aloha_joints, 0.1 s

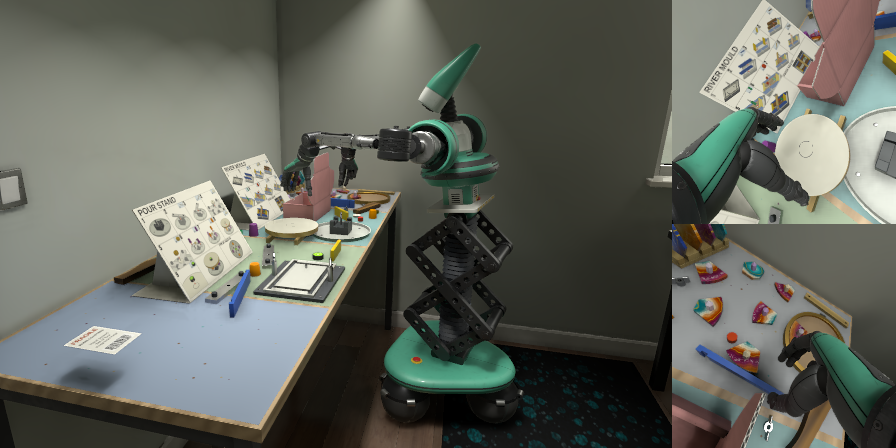R joints 92 21 -86 86 60 -107 141, 568 -65 111, 12 21 -97, 25 -95 -17, 48, tips 15 15 124, 23 78 125, 6 78 125, -10 40 66, -21 39 59. L joints 45 101 -37 112 101 -52 -5, 471 405 178, -1 1 -100, -94 34 1, 96, tips 15 12 123, 21 -106 124, 4 -106 125, -13 -107 122, -28 -104 102. Torso joints 241. Base. Camera -488 1746 546, 49 -82 -29, -86 -52 0
[0.789, 1.755, -0.639, 1.955, 1.763, -0.902, -0.092, 1.00, 0.015, 0.012, 0.123, 0.021, -0.106, 0.124, 0.004, -0.106, 0.125, -0.013, -0.107, 0.122, -0.028, -0.104, 0.102, 1.600, 0.358, -1.500, 1.505, 1.042, -1.864, 2.461, 0.50, 0.015, 0.015, 0.124, 0.023, 0.078, 0.125, 0.006, 0.078, 0.125, -0.010, 0.040, 0.066, -0.021, 0.039, 0.059, 0.241, 0.000, 0.000, 0.000]

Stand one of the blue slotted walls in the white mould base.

[0.789, 1.756, -0.639, 1.957, 1.762, -0.902, -0.088, 1.00, 0.015, 0.012, 0.123, 0.021, -0.106, 0.124, 0.004, -0.106, 0.125, -0.013, -0.107, 0.122, -0.028, -0.104, 0.102, 1.544, 0.317, -1.520, 1.448, 1.004, -1.829, 2.532, 0.50, 0.015, 0.015, 0.124, 0.024, 0.078, 0.126, 0.006, 0.079, 0.125, -0.010, 0.040, 0.066, -0.021, 0.039, 0.059, 0.241, 0.000, 0.000, 0.000]
